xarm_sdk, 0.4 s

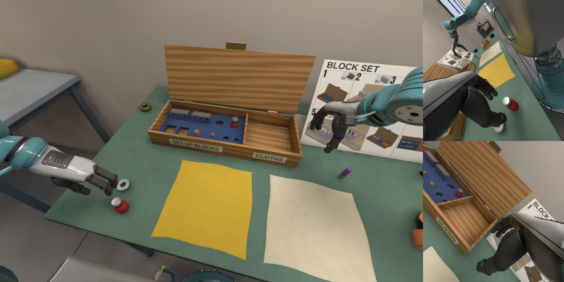R 520 -216 163, 0 0 -100, 99 17 0, 70, tips 15 4 124, 21 89 126, 4 89 125. L 270 331 107, 1 -5 -100, -26 96 -5, 42, tips 15 -18 124, 21 -75 126, 4 -75 125. Base. Head 12 48. Camera 148 14 494, 66 14 -74, 21 -98 0
right.set_servo_cartesian([519.9, -215.8, 163.3, -179.8, -0.2, 99.7])
right.set_gripper_position(624)
right.move_thumb(14.8, 3.8, 124.4)
right.move_index(21.3, 89.0, 125.7)
right.move_middle(3.6, 89.5, 125.2)
left.set_servo_cartesian([269.7, 331.4, 107.3, -177.3, -0.3, -164.7])
left.set_gripper_position(374)
left.move_thumb(14.5, -18.0, 124.4)
left.move_index(21.1, -75.2, 125.7)
left.move_middle(4.4, -75.4, 125.3)
base.move(0.0, 0.0, 0.0)
head.move(12.1, 47.9)

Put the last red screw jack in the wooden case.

right.set_servo_cartesian([520.1, -214.0, 163.6, -179.8, -0.1, 99.7])
right.set_gripper_position(622)
right.move_index(21.3, 88.5, 125.7)
right.move_middle(3.7, 88.9, 125.2)
left.set_servo_cartesian([270.0, 333.1, 106.6, -177.2, -0.4, -164.7])
left.set_gripper_position(376)
left.move_thumb(14.7, -17.8, 124.4)
base.move(0.5, -25.5, 0.0)
